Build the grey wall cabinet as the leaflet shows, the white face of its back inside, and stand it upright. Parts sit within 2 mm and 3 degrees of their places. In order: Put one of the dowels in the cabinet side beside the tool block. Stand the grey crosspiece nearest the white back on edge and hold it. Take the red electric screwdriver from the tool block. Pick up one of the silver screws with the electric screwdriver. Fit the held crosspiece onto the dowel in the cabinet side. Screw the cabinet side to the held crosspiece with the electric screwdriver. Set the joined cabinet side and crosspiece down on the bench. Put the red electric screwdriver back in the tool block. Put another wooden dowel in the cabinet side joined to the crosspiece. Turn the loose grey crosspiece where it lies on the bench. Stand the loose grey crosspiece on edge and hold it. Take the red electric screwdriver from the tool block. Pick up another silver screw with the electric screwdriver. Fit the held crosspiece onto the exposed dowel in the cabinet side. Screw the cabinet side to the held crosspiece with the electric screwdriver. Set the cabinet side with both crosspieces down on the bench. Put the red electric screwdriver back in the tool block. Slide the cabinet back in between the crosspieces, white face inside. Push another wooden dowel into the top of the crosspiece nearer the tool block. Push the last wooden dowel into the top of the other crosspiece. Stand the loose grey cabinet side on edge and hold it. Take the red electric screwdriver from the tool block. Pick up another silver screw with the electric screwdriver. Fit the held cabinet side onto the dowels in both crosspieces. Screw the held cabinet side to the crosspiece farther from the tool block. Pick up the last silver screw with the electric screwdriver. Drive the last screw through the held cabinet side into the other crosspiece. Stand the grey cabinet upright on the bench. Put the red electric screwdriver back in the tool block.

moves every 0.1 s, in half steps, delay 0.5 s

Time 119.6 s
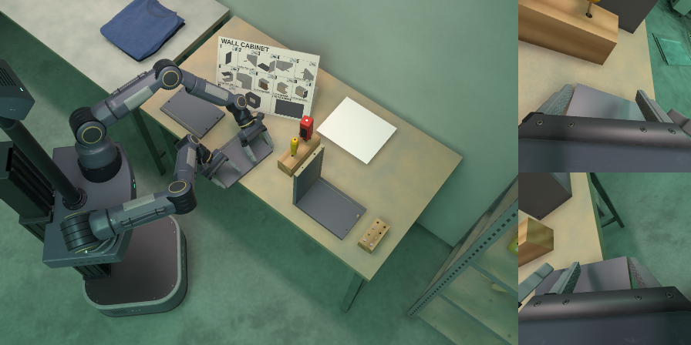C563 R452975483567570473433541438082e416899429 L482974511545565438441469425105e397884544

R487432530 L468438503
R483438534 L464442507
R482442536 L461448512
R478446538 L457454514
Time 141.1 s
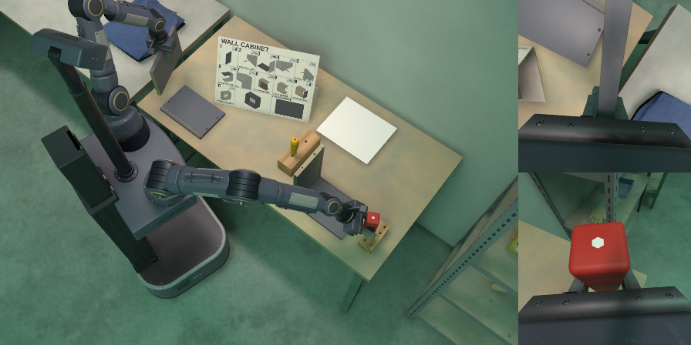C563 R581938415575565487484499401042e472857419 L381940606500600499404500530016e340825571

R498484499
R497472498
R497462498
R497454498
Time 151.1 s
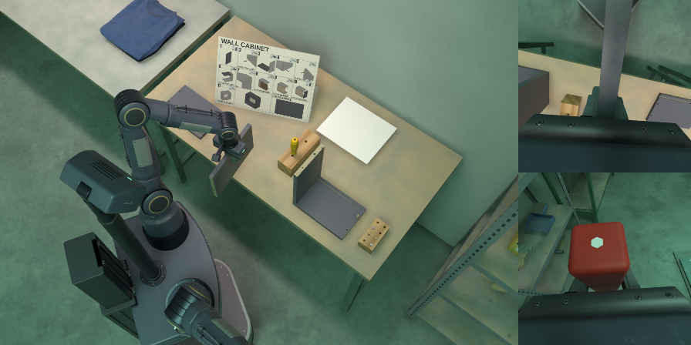C563 R595912261568566469460499409042e480849289 L457920473499600500415500553016e392819462

hold
hold
hold
hold
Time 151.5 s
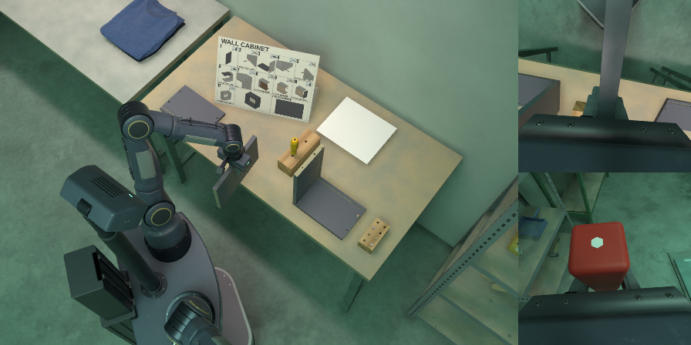C563 R594912248568566468458499409042e480849279 L461920464500600500416500554016e395819454

hold
L499496490499504495500
L500496477498508487500
L504496454497514477500
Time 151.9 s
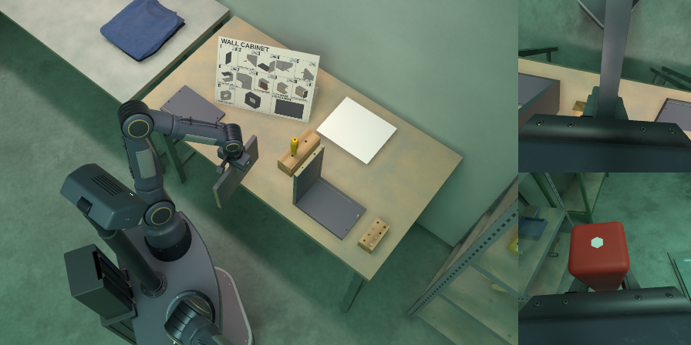C563 R594912249568566468458499409042e480849279 L461921464500600500416500554016e395819454

L509496433494520466500
L513494422494526459500
L520492417494528455500
L539488421494526455500
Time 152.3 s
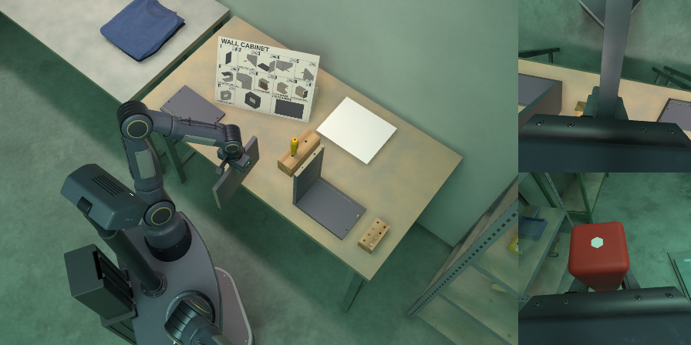C563 R594912249568566468458499409042e480849279 L461920462502600499417502556016e395819454

L557484429496522456500
L579482439497520457500
L593478452501516459500
L604476461501512459500
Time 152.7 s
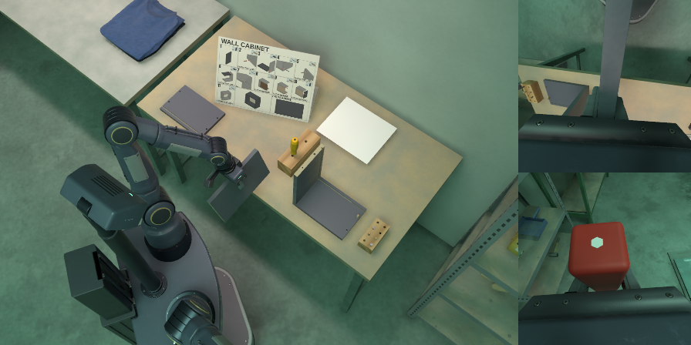C563 R594912249568566468458499409042e480849279 L464920447527596493431525568016e386818449

L603474462502510460500
L602474464504508461500
L598472467506504462500
L598472471507500460500
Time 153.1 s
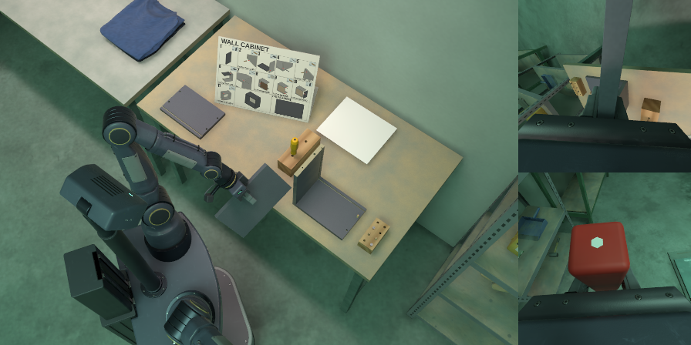C563 R594912249568566468458499409042e480849279 L478918433555582485454545577016e385818448

L605470471510496455500
L607470474514492452500
L603474479519484455500
L591482486521478459500
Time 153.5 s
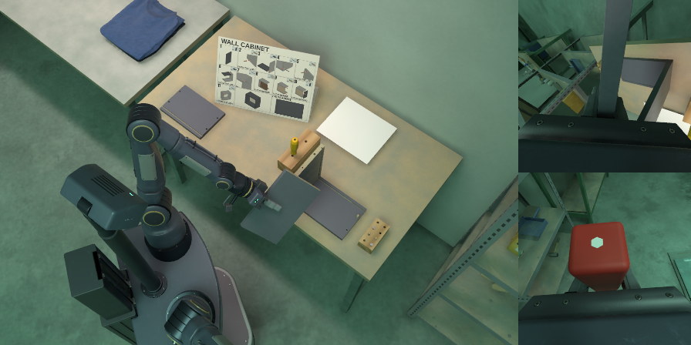C563 R594912249568566468458499409042e480849279 L500913425575564482473553581016e402818451

L575492495524470463500
L559504502527464469500
L536518505529460478500
L523528511530458485500
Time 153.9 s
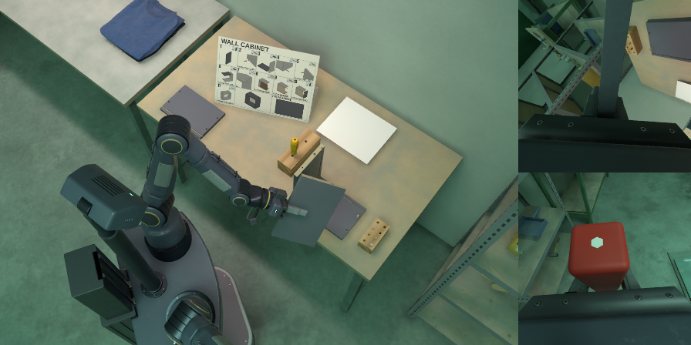C563 R594912249568566468458499409042e480849279 L523907419592538491487552584016e423820442

L524536519527458493500
L535542527526458499500
L555548537525458505500
L571550546525460510500
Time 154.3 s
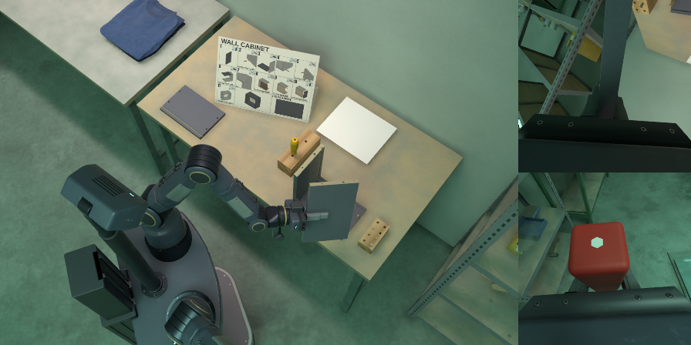C563 R594912249568566468458499409042e480849279 L538908418597515518477540589016e444828423

L579550551522462513500
L579550548521466512500
L562550536516474509500
L543550525512482507500
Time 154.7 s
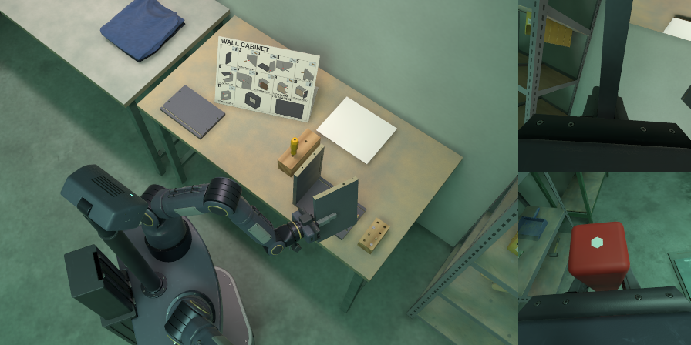C563 R594912249568566468458499409042e480849279 L546917422586504550450523584016e458842405

L520544514507492504500
L506540506
L501528503501500498500
L499518502
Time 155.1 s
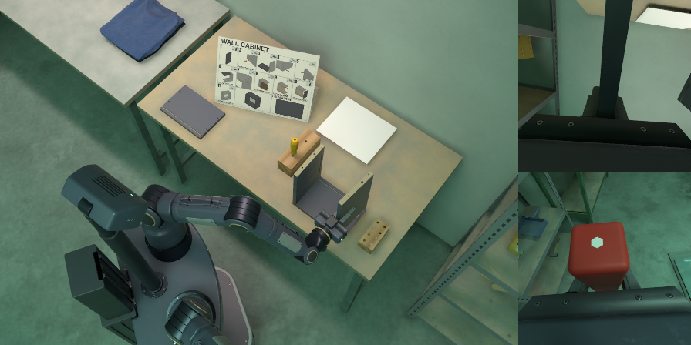C563 R594912249568566468458499409042e480848279 L563928432569502573427505569016e470864400

hold
hold
hold
hold
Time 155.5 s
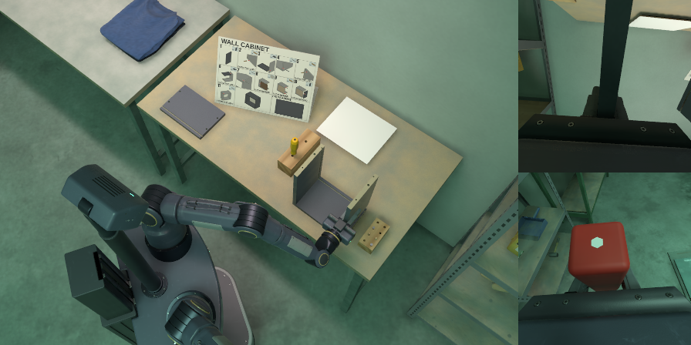C563 R594912249568566468458499409042e479848279 L567938435564501577423500564016e476880401

hold
L497494501
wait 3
L497502501501500498500
L496506502
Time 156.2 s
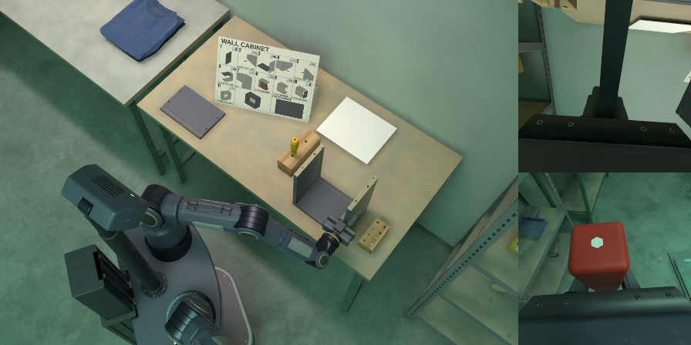C563 R594912249568566468458499409042e480848279 L567940435564501577423500564016e476882401

L496512502
L496514502
L495516501
L497512501
L497510501
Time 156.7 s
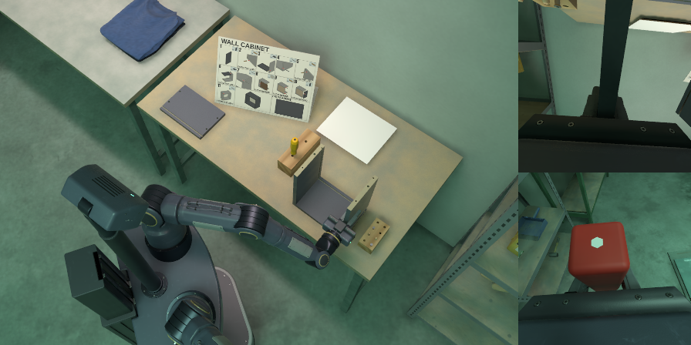C563 R594912249568566468458499409042e480848279 L567940435564501577423500564016e476883401

L498510503
L498508503
hold
hold
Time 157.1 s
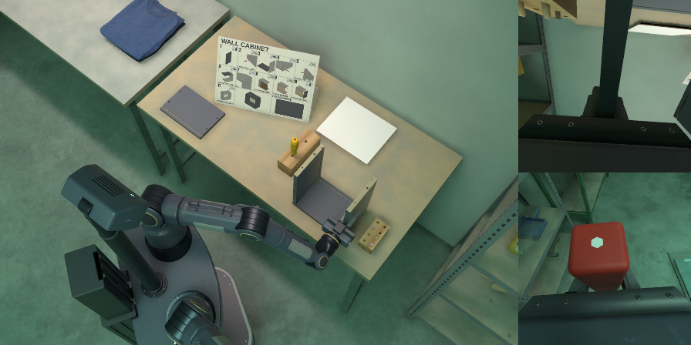C563 R594912249568566468458499409042e480848279 L567944435564500577423500564016e477886401

L498508503
L498512503
L500518504497500501500
L500522507496500502500
L500530507495502504500
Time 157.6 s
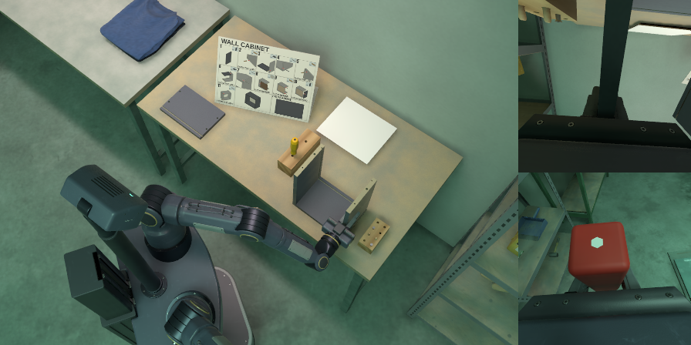C563 R594912249568566468458499409042e480849279 L567944435564500577423500564016e477887401

L500536507494502503500
L500540507493502505500
L502544508492502507500
L501546510
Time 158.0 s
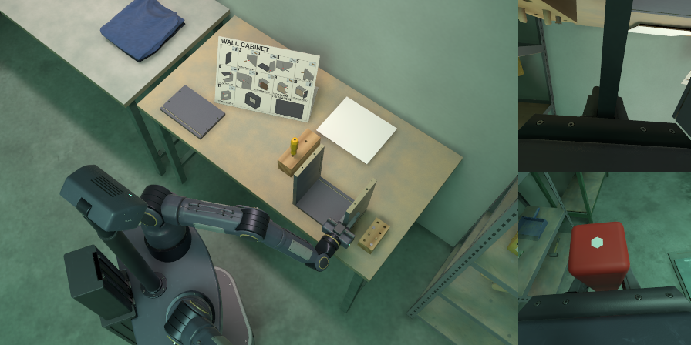C563 R594912249568566468458499409042e480849279 L567945435563500577423500563016e477888401

L499544509491502508500
L498542508
hold
hold
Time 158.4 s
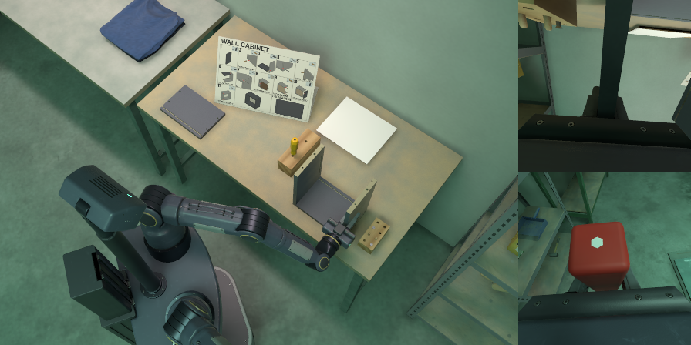C563 R593912249568566468458499409042e480849279 L567947435563501577423500563016e477890401

hold
L499536506492502507500
L499528506493502505500
L498514503496500502500
L496498502500500500500
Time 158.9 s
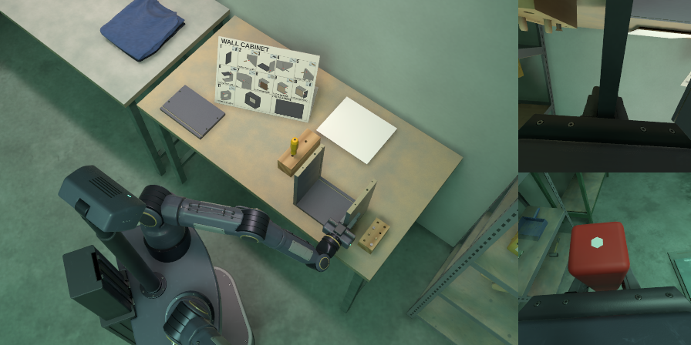C563 R593912249568566468458499409042e480849279 L568947435563500577423500563016e477891402

L495482501
L493466500501502498500
L492450498500502496500
L492442498500502493500
L492436502500500488500
L493436505497500482500
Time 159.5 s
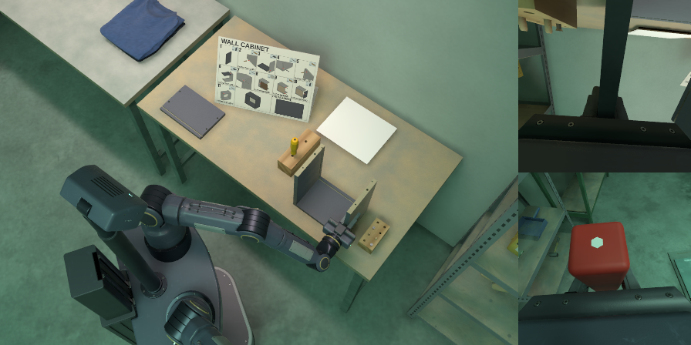C563 R594912249568566468458499409042e480849279 L568947435563501578422500563016e477890401

L491432504495500476500
L489432503492502474500
L488436505492502474500
L487440506492500474500
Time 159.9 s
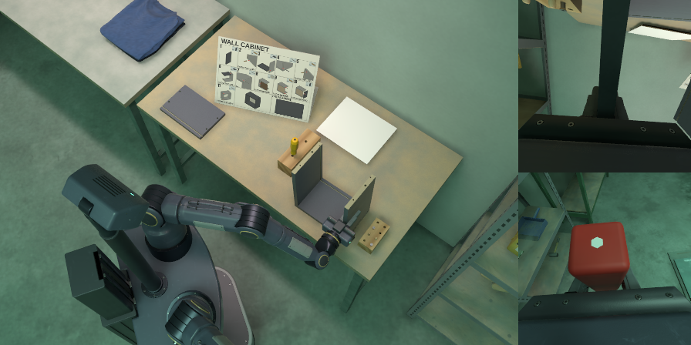C563 R594912249568566468458499409042e479848279 L567940435564502577424508564016e476882402

L484446507491500476500
L483448506491502476500
L481452510490502473500e487472499
L480458511490502473500e489478498
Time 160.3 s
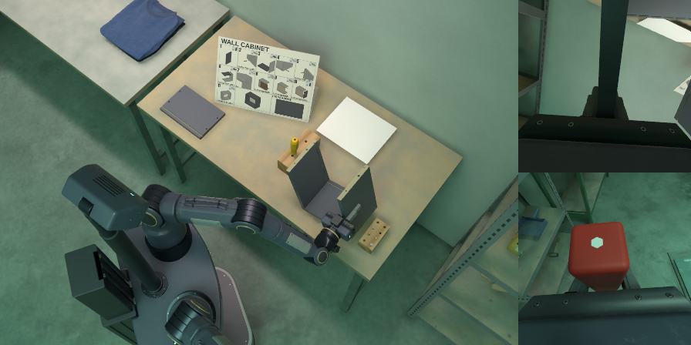C563 R594912249568566468458499409042e479848279 L566928435565497576428529562016e474873402

L478462510490502473500e489478503
L477466512488502472500e493482505
L476470514488504472500
L476476514488504472500
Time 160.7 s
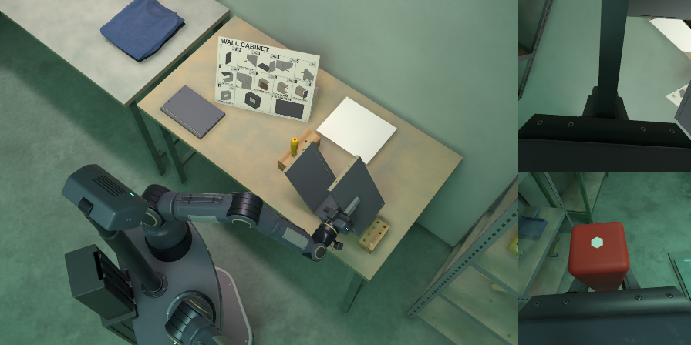C563 R594912249568566468458499409042e479848279 L563917436564493576437551558016e471864404

L473480514487504474500
R495496504 L473484514486504473500
R492492514500498500500 L472484516486502473500
R486486531500494500500 L473486519487502471500
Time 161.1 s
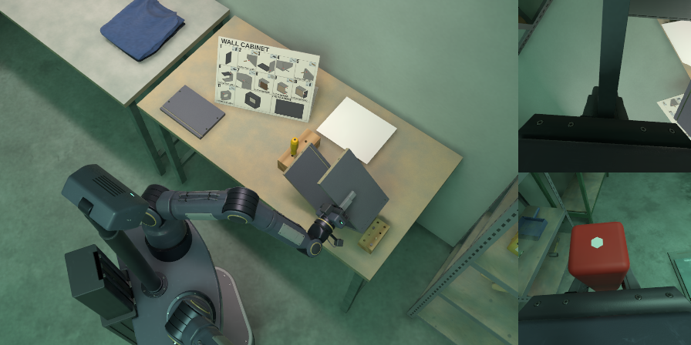C563 R594912249568566468458499409042e479848279 L559910438564489576451571551016e469858405

R478480559500488500500 L470486520485504470500
R470474587500484500500 L470484520485504470500
R464470606500482500500 L470486520484504472500
R463468612500480500500 L471486522484504472500
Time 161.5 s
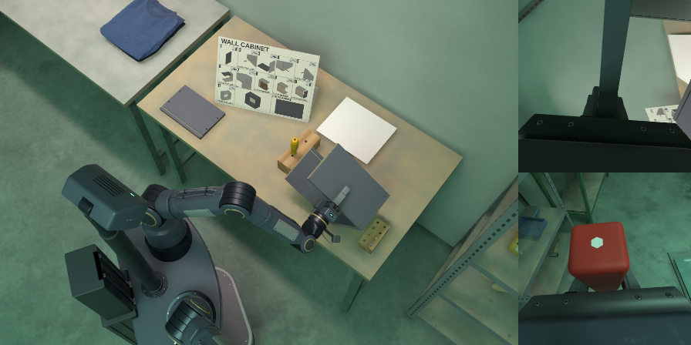C563 R594912249568566468458499409042e479848279 L554907441564487575469586541016e467854408

R461468616500478500500 L472488521482506471500
R461468616500478500500 L472490521480504470500
R461468619500478500500 L471494522480504470500
R464468611502480501500 L474494522482504471500
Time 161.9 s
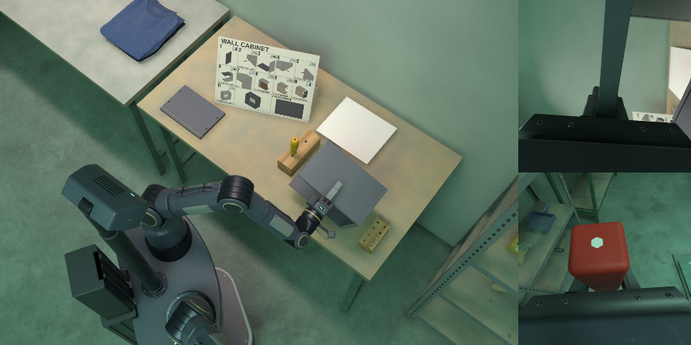C563 R590909261570566473465499406042e475842282 L548905444564485576488595529016e465851411

R475480567502488501500 L484494516490502481500
L493492505497500489500
R497498501
L498492499
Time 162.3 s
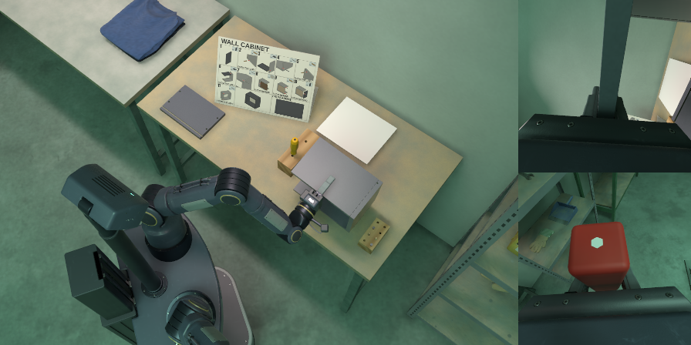C563 R583903285574566484480499402042e467832288 L543904449564484575507599514016e464848415

R495494504
R484486539498492499500 L489494512493502484500
R469474586498482499500 L479498520483504474500
R460466613501478498500 L474500524477504468500
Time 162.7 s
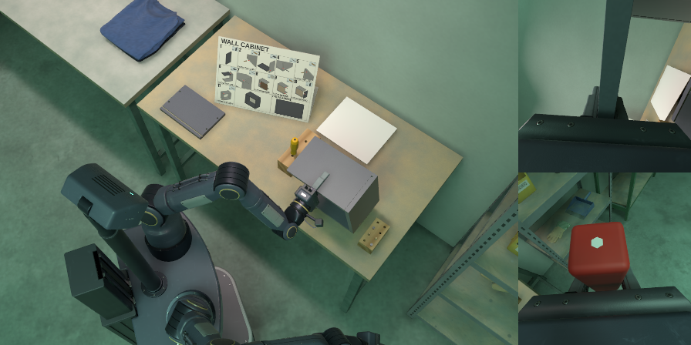C563 R578899300574566492489499401042e463828291 L539904452563484576518598505016e463846418

R460466618500480500500 L474502524479504469500
R462468614500480500500 L475502523479504469500
R461468616500478500500 L477504524476504470500
R459468615500478500500 L478508522476504470500
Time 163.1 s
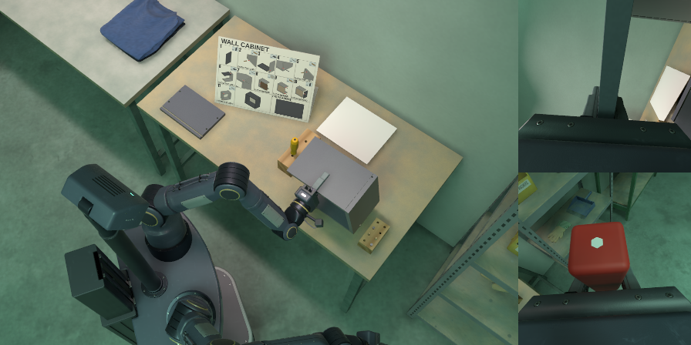C563 R577898303575566493492499400042e463828291 L539905452564484575520598503016e463846419

R458468617500478500500 L480510523474504469500
R458468617502478501500 L480514523474504469500
R460468613502478501500 L481514521474504469500e505510519
R461468616501478498500 L482518519472504468500
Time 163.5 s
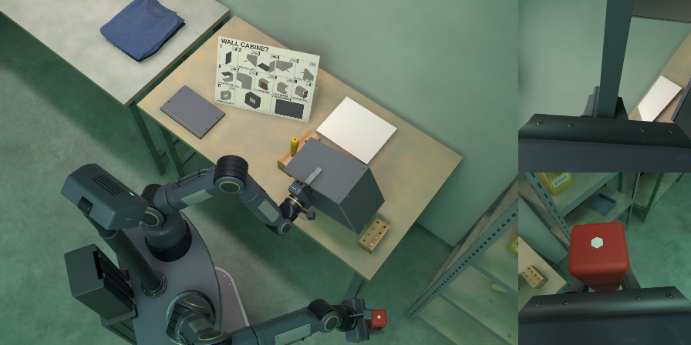C563 R569892328575566505508499400042e458824295 L534907457564485576538591486016e462846424

R460466618501478498500 L485522519472504468500
R458466617500478500500 L485526519472502468500
R457468614500478500500 L486530517472502468500
R458468617500478500500 L487534515471502467500
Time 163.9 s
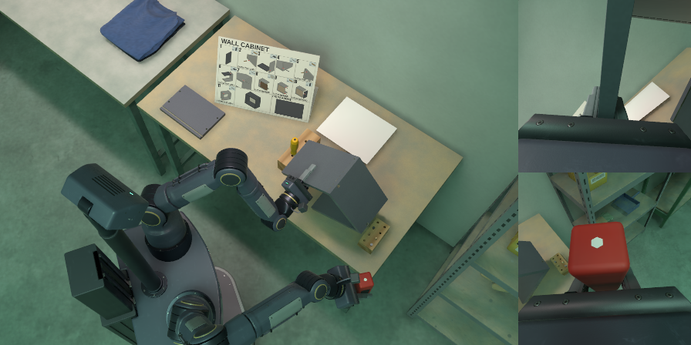C563 R561886353573566517524499403042e458823298 L530910462564487576552580470016e462846430

R460468613500478500500e551516536 L489536515470502469500
R457468614501478498500e550518541 L490540513471502470500
R457468614501478498500 L492544509471502467500
R458468612500478500500 L492548507471502467500
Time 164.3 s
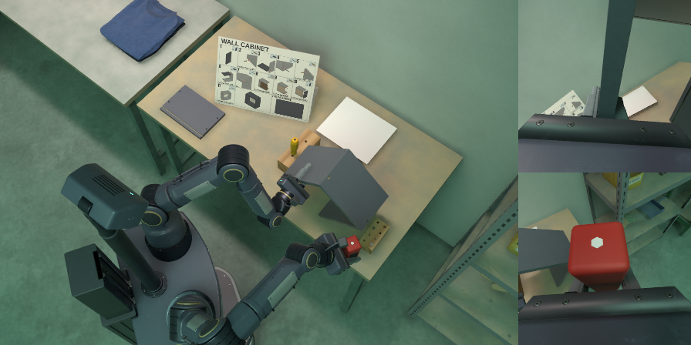C563 R553879378569566529539499408042e463824302 L527916466564490576564563455016e464849434

R456466616502478501500 L493550508470502469500
R458468612503478499500 L494552506471502470500
R457466614501478498500 L495552504475500472500
R457468609501478498500 L496546500481500477500
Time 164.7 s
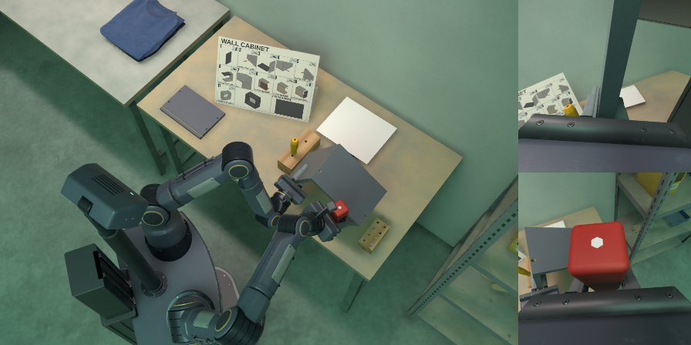C563 R544873404564566540554499416042e473826310 L525926469563494577572542444017e467855440

R455468613501478498500 L497540501487502483500e512540507
R458468608501478498500 L497532501493502489500e511536502
R458470608502478501500 L498528499e510532499
R465484588502484501500 L498518496
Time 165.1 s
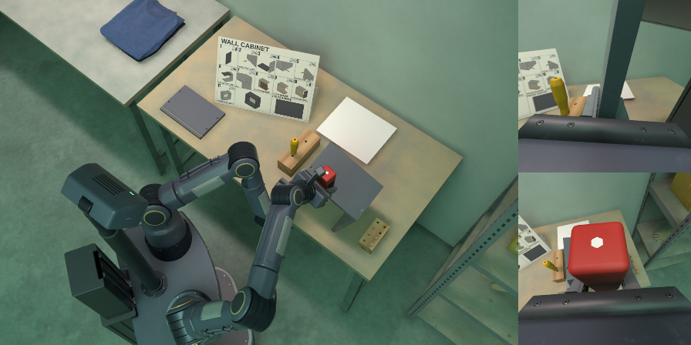C563 R536867429556566550567500426042e481830324 L524938471563498577576516438017e470865445

R473498567501488498500 L499510497
R483516537501492498500
R493532512 L499500497
R498530499
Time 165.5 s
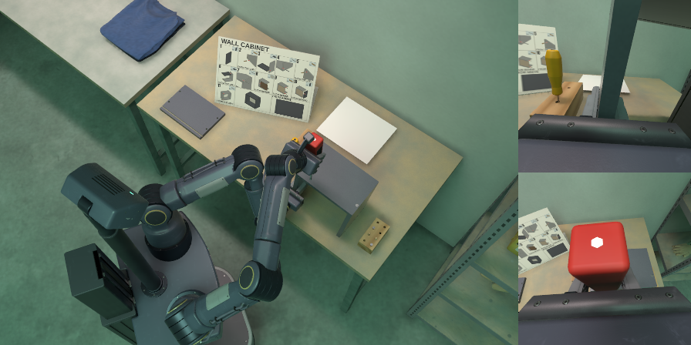C563 R527860453547566558578499438042e485835343 L524948471564500577577502437017e473874447

R499520495
R499508495
hold
hold
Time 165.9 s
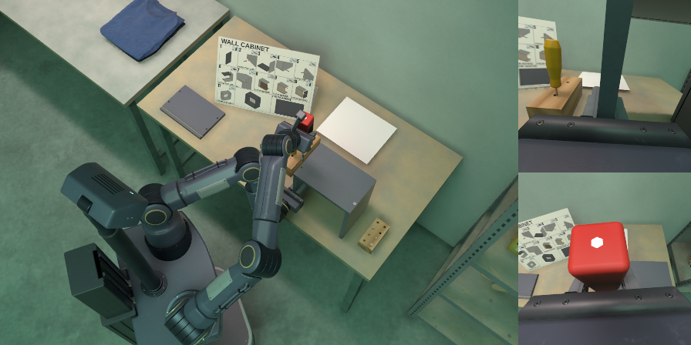C563 R521861469541566562584499446042e485840357 L524951471564500577577500436016e473877447

hold
hold
hold
R499496495
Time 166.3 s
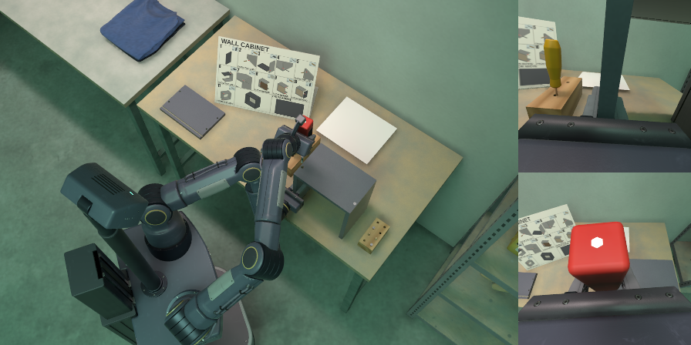C563 R521866469541566563584499446042e486841356 L524951471563499577577500437016e474877447

hold
hold
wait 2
R499502497
R499508497
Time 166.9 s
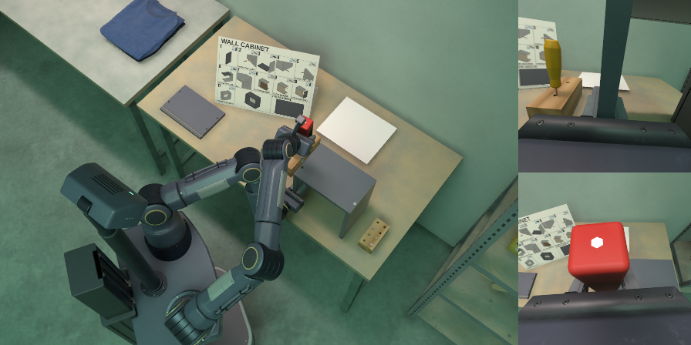C563 R521866469541566563584499446042e486841356 L524951471563499577577500437016e474877447

R499516497
R498522496
R499526497
R499524497
R498520496
